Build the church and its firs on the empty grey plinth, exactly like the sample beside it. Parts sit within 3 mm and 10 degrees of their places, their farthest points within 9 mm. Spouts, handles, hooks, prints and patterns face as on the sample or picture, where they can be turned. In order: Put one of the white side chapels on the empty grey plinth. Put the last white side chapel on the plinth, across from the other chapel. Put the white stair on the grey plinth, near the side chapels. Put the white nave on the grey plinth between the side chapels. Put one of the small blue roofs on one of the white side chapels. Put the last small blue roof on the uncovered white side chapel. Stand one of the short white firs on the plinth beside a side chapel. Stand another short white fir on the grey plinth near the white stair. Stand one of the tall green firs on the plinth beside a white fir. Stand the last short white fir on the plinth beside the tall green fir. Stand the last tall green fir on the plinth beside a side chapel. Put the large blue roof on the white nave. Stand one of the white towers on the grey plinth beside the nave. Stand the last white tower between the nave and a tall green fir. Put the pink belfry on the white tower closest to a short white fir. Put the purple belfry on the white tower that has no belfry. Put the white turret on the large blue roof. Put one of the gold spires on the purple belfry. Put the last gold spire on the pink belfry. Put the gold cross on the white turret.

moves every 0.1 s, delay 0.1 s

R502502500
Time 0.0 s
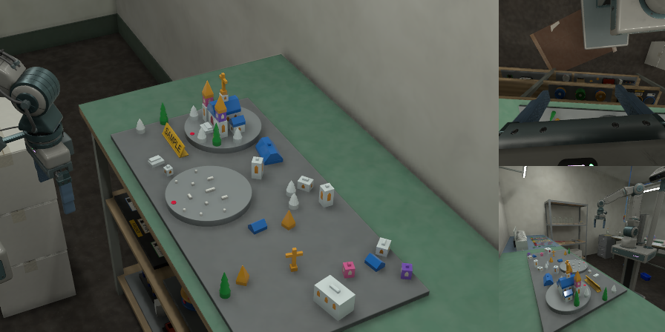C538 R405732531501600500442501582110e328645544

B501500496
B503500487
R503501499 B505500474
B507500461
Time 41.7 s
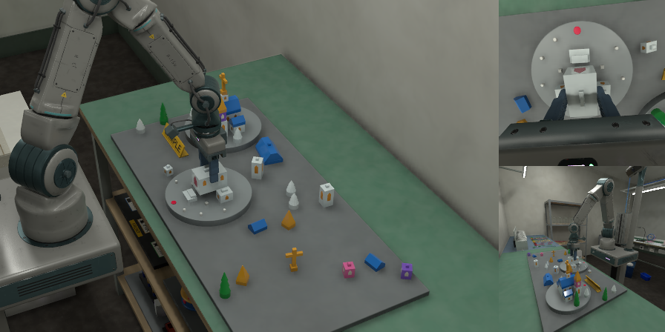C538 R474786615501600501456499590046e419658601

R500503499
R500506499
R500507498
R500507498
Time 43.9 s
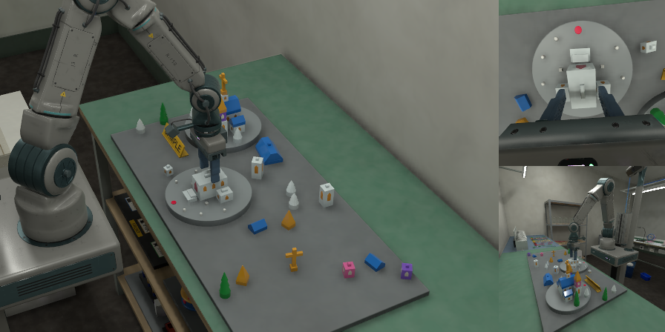C538 R475783615501600501455500589054e419658600

R537490474500498501500
R543497470500497501500
R545502470500497500500
R545503470500497499500
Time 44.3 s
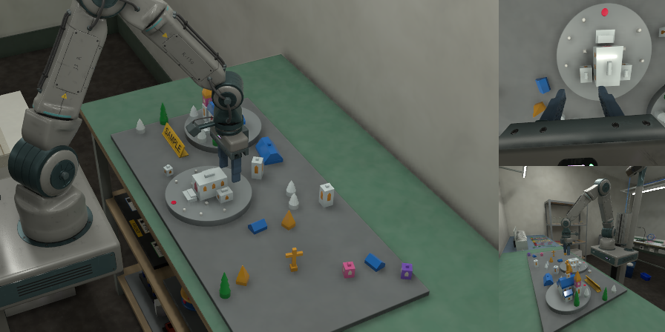C538 R490778606500600501452499588054e426659597

R545503469e532521504
R546503469500498500500e533523503
R545504470500497500500e533524500
R545504470e533524497
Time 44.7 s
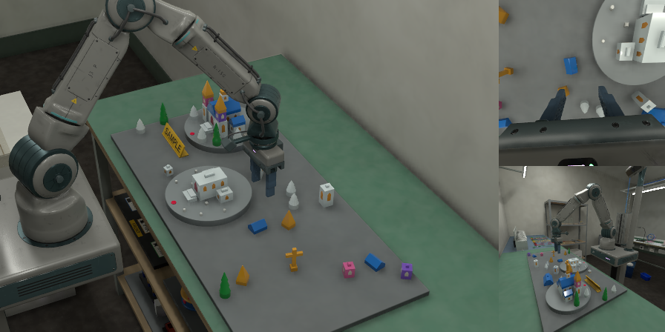C538 R510779593500600501449499586054e440666595

R545503469500498499500e533525496
R545503469500497499500e532527494
R545503470500497500500
R545503470500498500500
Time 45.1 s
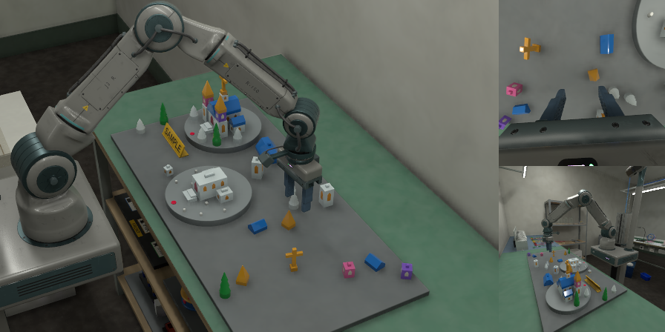C538 R529780581501600501446500584054e455676590

R545503470501498499500
R544504470501498499500
R544504469500497499500
R545506470
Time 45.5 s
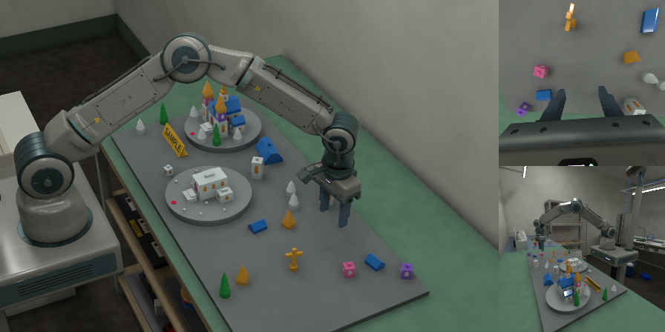C538 R549781568500600501443499582054e469690581

R543510472500498500500
R535516476500498500500
R526521482500498499500
R514520491
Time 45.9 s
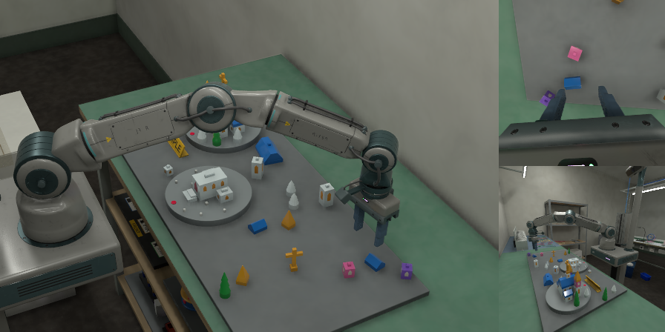C538 R567785556499600500440499580054e481712567

R505518497
R500510499
hold
hold
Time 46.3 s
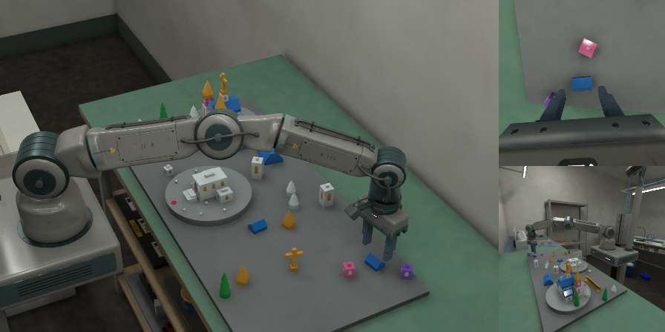C538 R571792554500600500440500580054e484722563

hold
R499507499
R499514499
R499520499
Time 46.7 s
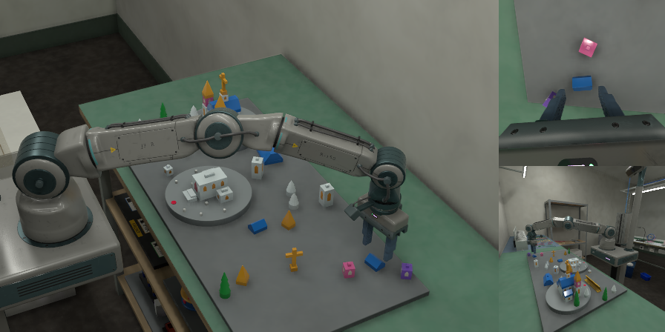C538 R571792554501600500440500580054e484721563

R500522499
R499519499
R499513499
R499507499
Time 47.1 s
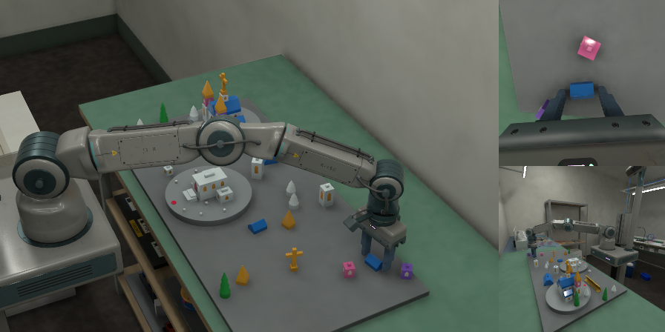C538 R571801554501600500440500580054e484726563

hold
hold
hold
hold
R499500499500500500460
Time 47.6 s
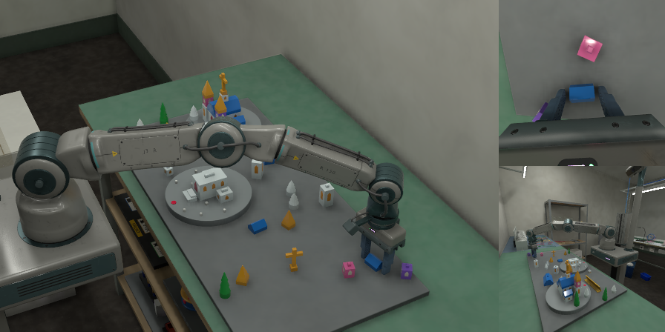C538 R571802554501600500440500580054e484727563

R499500499500500500460
R499501499500500500460
R499501499501500500490
R499499499501499500490
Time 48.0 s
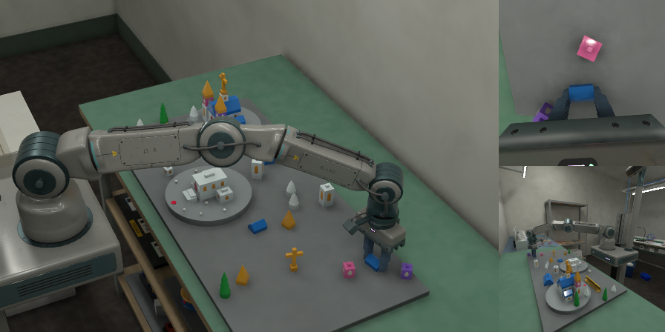C538 R571802554501600500440500580037e484727563

R499491499500499500490
R497482501500498500500
R487477507500493500500e491466524
R475476513500487500500e486450534
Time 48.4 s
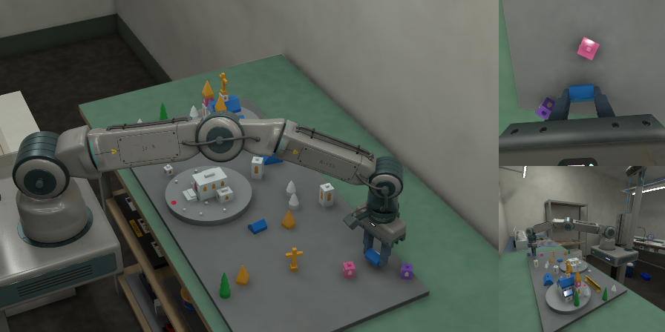C538 R570797555501600501437500578037e484723564

R465479520500483500500
R459485524500482500500
R456490525500481501500
R455492525500481501500
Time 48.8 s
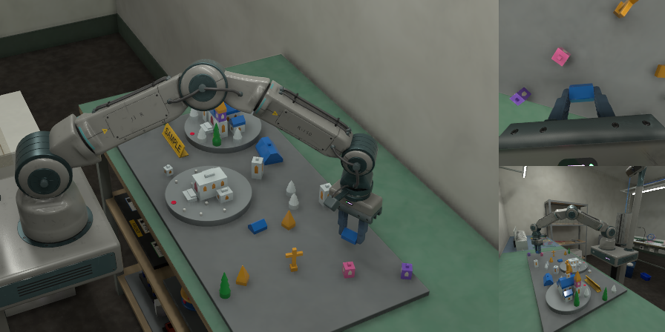C538 R555789565502600501420501560037e475700575

R455493526500481501500
R455493526500481501500
R455493526500480501500
R456493526500480500500
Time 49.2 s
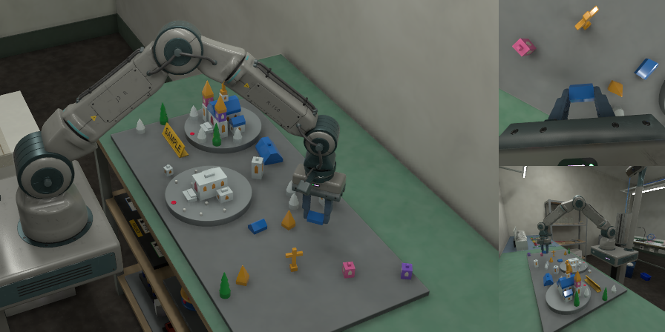C538 R535786577501600501406501534037e463682582

R456493526500481500500e469475518
R456493526500481501500
R456493526500481501500
R456493525500481500500
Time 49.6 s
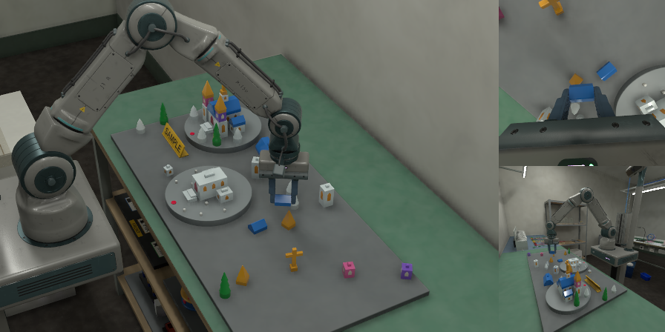C538 R516782589501600501400501505037e450669586

R456493525500481500500
R456493526500481501500
R456496526500481501500
R457500525500482500500
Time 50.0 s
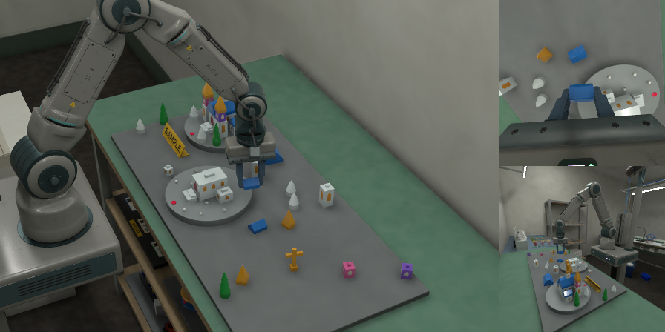C538 R497779600501600500403501477037e436660586

R465508520500484500500
R476516514500488501500
R488520506501493501500
R496518501
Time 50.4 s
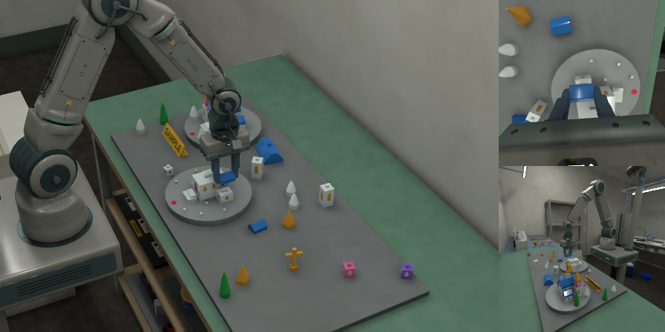C538 R484784609500600500410500456037e430657587

R499511498
R500504498500500500500
hold
hold
R500504499e500505514
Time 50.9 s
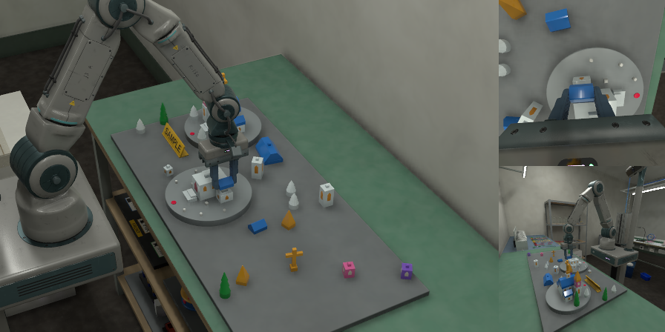C538 R484787609500600500411500455037e433659588

R500507499e502507516
R500507499499500499500e503507513
R500507498e504506511
R499508498e505507511
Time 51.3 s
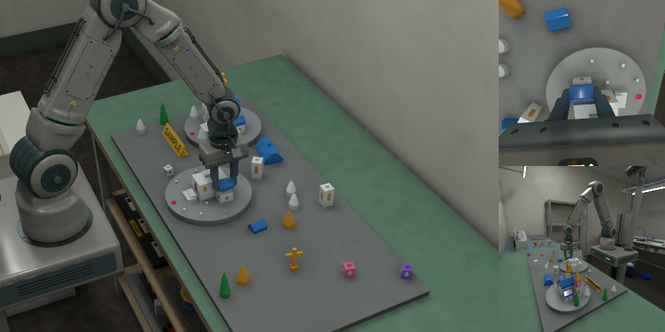C538 R484789609501600500411501455037e433660590

R499508498e505507511
R500508498e505508511
R500509498
R500508499
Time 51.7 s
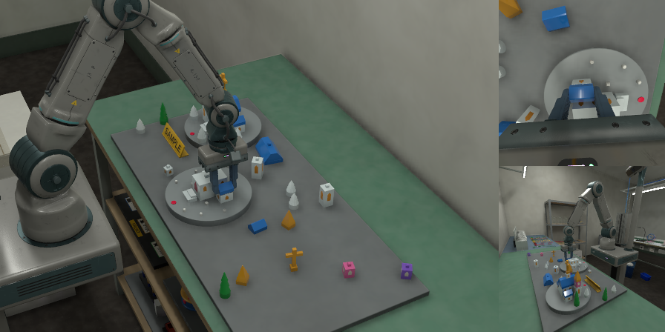C538 R484792609501600499410501455037e435661591

hold
hold
R500504499
R500502498500500500510
R500501498500500500508
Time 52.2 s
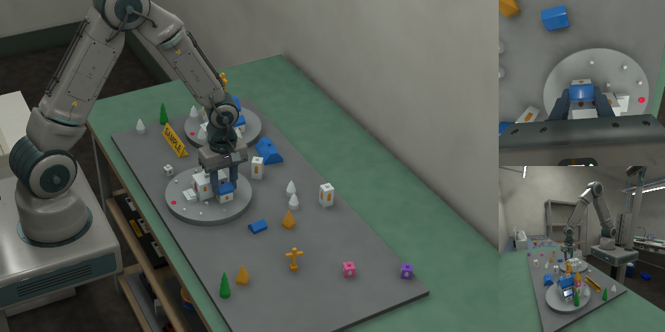C538 R484792609501600500410501455037e435661591

hold
R500501499
hold
hold
hold
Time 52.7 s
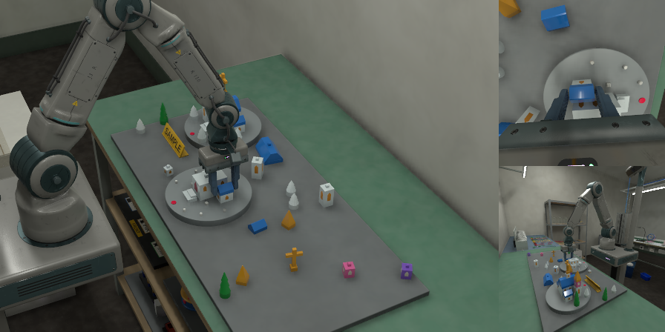C538 R484792609501600500410501455045e435661591

R500490498
R500480498
R503475494
R508476488501498500511
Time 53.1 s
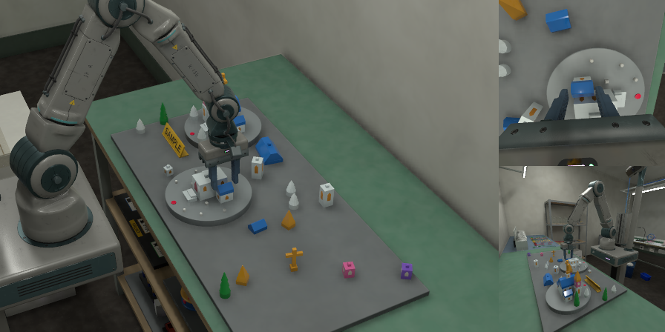C538 R484786608501600500411501455045e432659590

R518483478501497501500
R527492468500496501500
R533503462500495500500
R533512461501494500500e528515497
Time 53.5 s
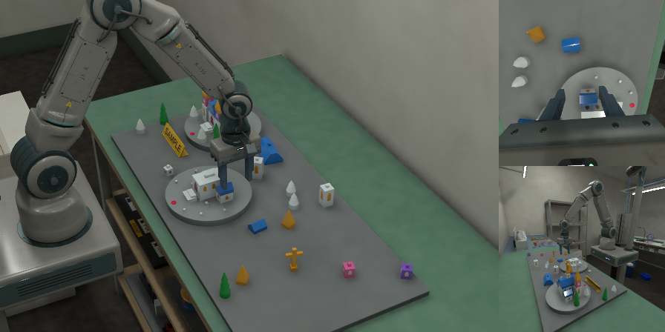C538 R493780598501600500413500451056e432657584

R527519467501495500500
R519524476500496500500
R510524487
R503520494
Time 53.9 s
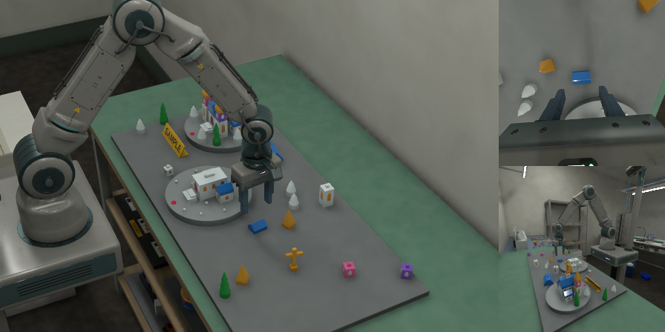C538 R504788586500600501416500445056e444663580

R500511498
R499504499
hold
hold
R499507499
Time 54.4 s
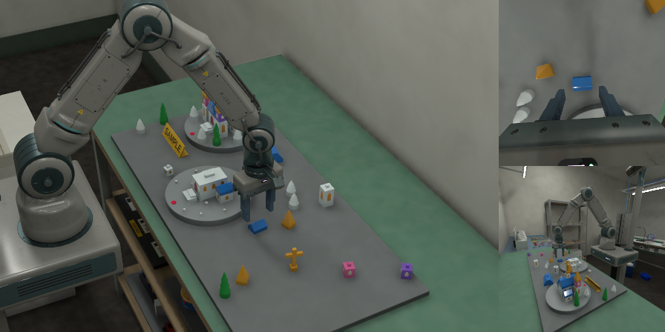C538 R504792586500600501416501445056e448666579

R499513499
R500519498
R500522498
R500519498
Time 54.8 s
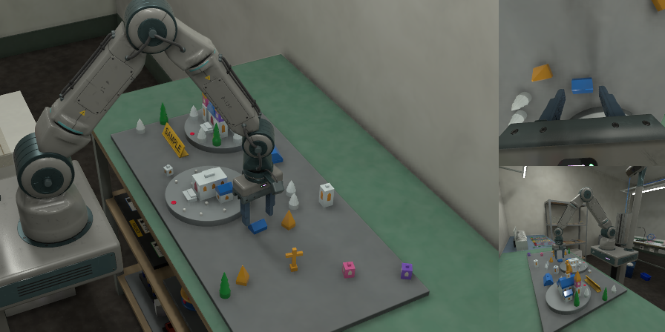C538 R504797586500600500416501445056e451669580

R499514499
R499507499
hold
hold
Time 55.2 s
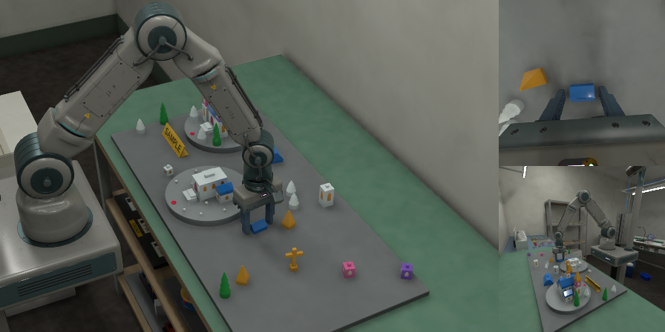C538 R504803586500600501416501445056e454672580

R500501498500501500460
R500501498500501500460
R500501499500500500460
R499500499501499500490
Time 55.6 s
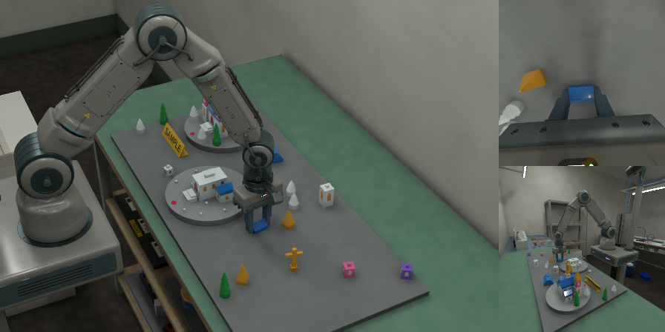C538 R504803586500600500416501446037e454672580

R499499498501500500490
R499491498500500500490
R499482500
R495472506500501500500
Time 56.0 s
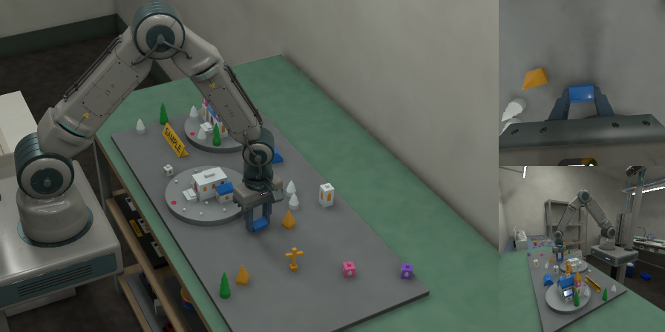C538 R504800586500600501416501445037e453671580

R490465512500502500500
R482466522500502500500
R476472531500502500500e468485522
R473480537500503500500
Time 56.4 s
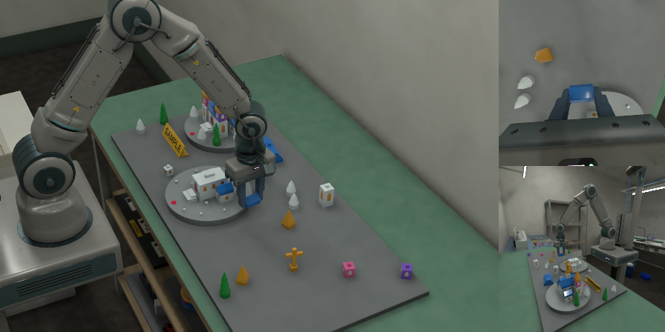C538 R498786594501600501415501448037e442662581

R471486540500503501500
R470490540500503501500
R470493540501503500500
R470497540501503500500
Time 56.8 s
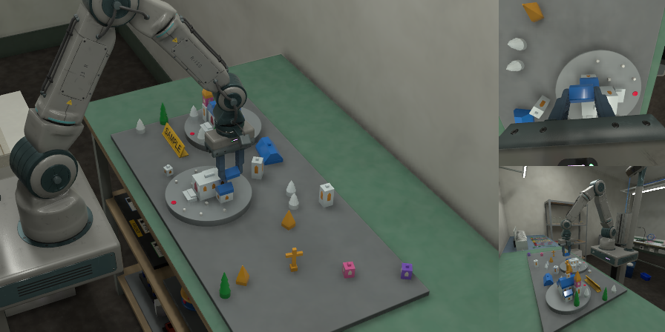C538 R486780611500600500413500452037e430657588

R472502537
R478509529500502500500
R485516519
R493519508
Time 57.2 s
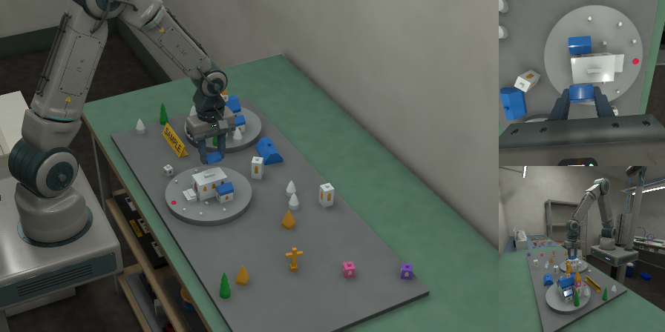C538 R475782626501600500411501455037e424657593

R498517501
R500510499
hold
hold
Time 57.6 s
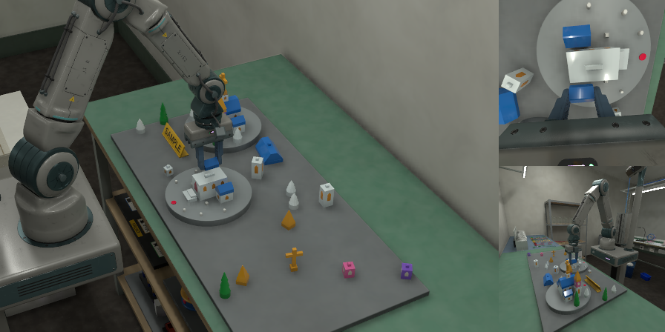C538 R474787628500600500411501455037e427659597

R500500498
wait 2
R500504498
R500507497e502508515
R500508498e503509515
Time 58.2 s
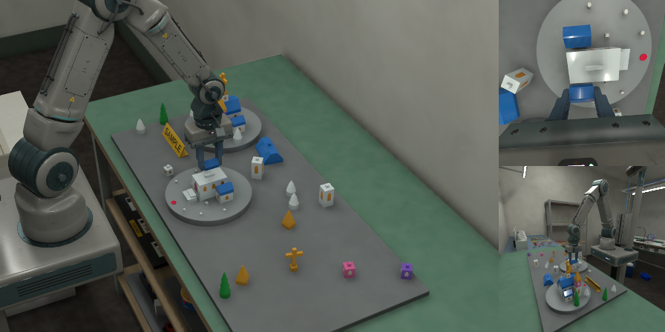C538 R474788628501600501411501455037e427659597

R499507499
R500508498
R500508498
R500508498
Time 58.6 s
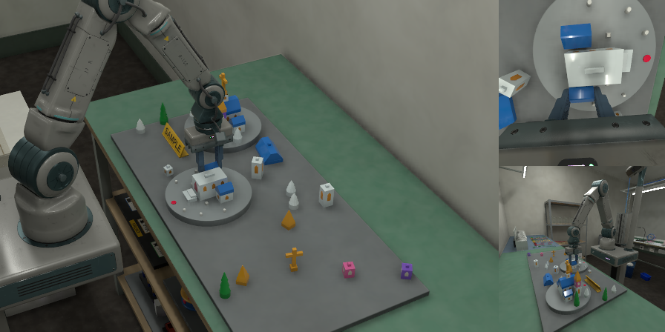C538 R474791628500600501411501455037e428661599

R500509498
R500509498
hold
hold
R500504498
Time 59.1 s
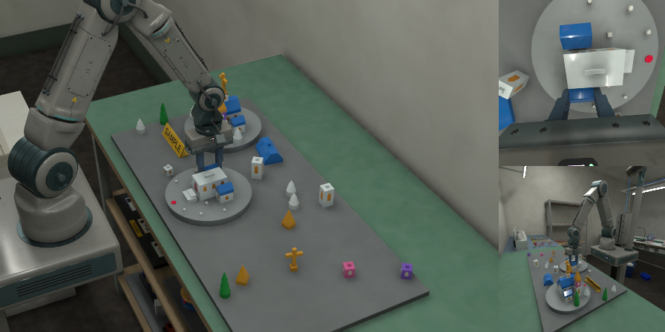C538 R474792628500600501411501455037e429662600

R500502498500500500510
R500501498500500500508
hold
hold
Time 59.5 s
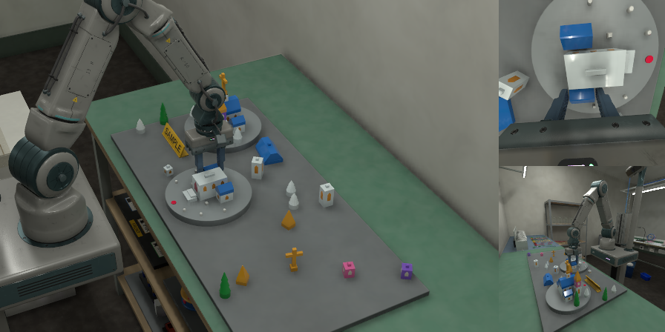C538 R474792627500600501411500455045e429662599

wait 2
R499491499
R499480500500501500500
R496474503500503500500
R491474509500505500500
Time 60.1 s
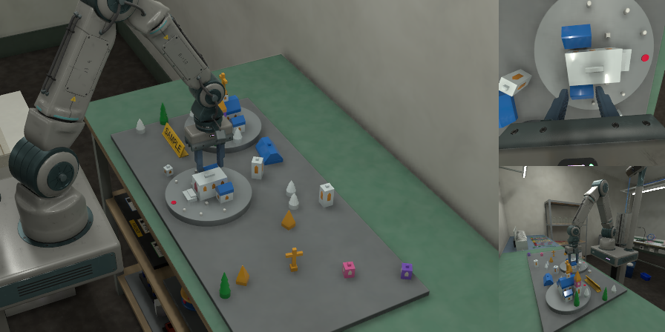C538 R474788628500600500411500455045e427660598

R481480521500509500500
R471487532500513500497
R465494539500515500500
R464498541500515500500
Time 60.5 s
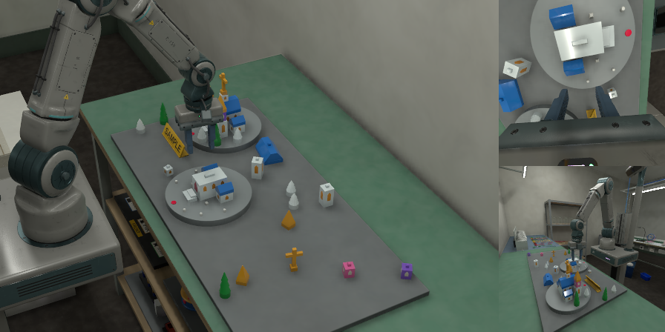C538 R467779636500600500406500467044e417656598

R464501541501515500500e480510530
R464501541501515500500
R463501541500514500500
R464501540500514500500
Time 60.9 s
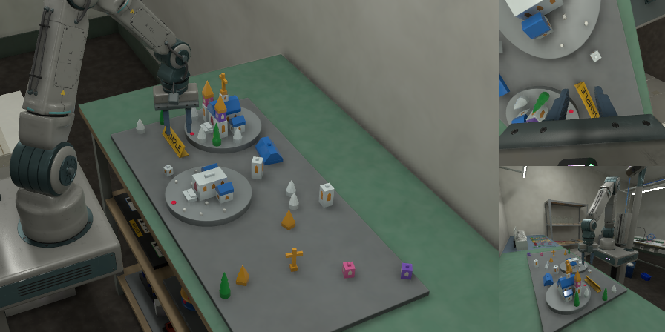C538 R451778655500600500401500489042e408657606

R464501540501515500500
R464502540501515500500
R464504541501515500500
R466507539501515501500
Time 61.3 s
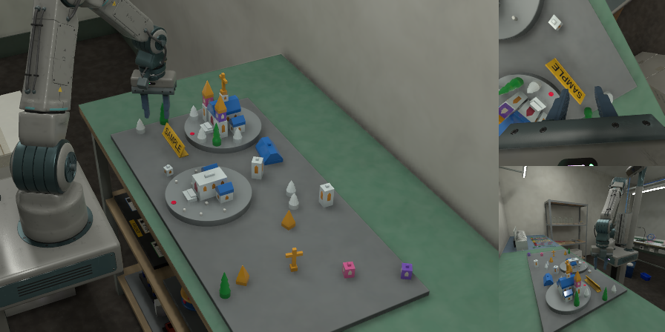C538 R435779673500600500401500511042e399661614

R472513531500513501500e483526534
R479519522500510500500e487526532
R488520512501506500500e494523526
R497518503501503500500e501519520
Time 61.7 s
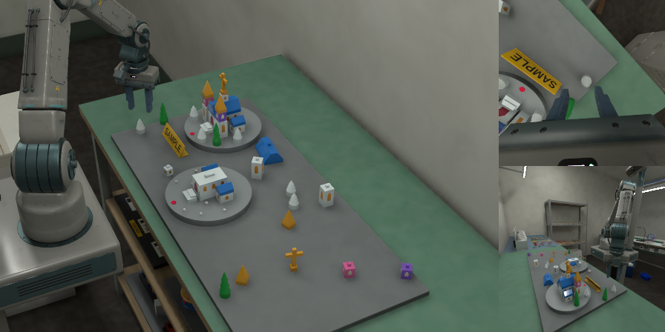C538 R423784687500600500404500530042e392668624

R500511498
hold
hold
hold
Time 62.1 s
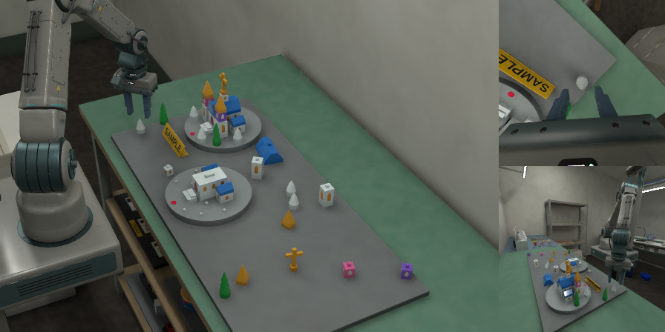C538 R422789689500600501405500532042e392671627

hold
hold
hold
R500499499
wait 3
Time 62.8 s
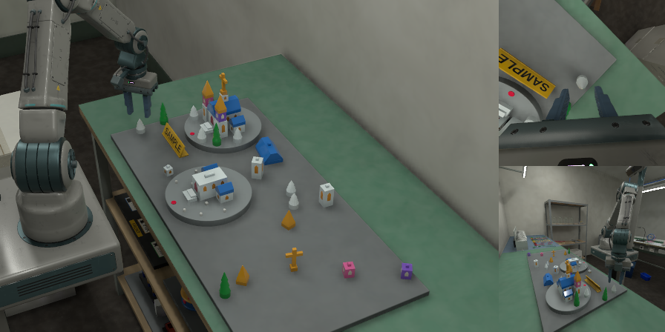C538 R422789689500600501405499532042e392671627

R499508498
R499517498
R500525499
R500528499
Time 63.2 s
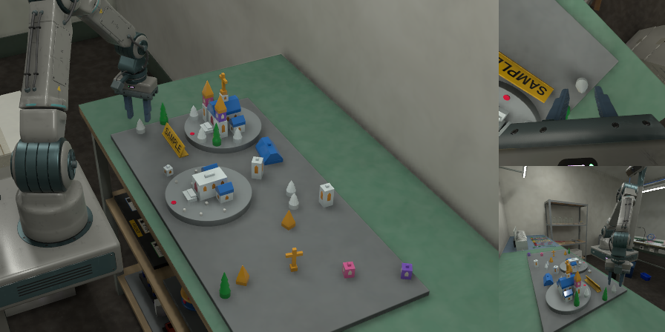C538 R422793689500600501405499532042e392672628

R500524498
R499517498
R500508499
hold
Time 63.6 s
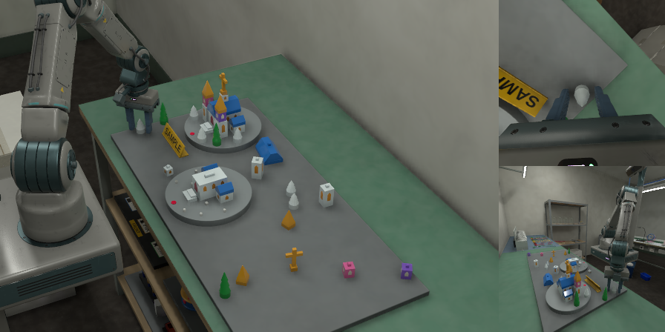C538 R422802689500600500405499532042e394677633

hold
hold
R499500498500500500460
R499500498500500500460
R500500498500500500464
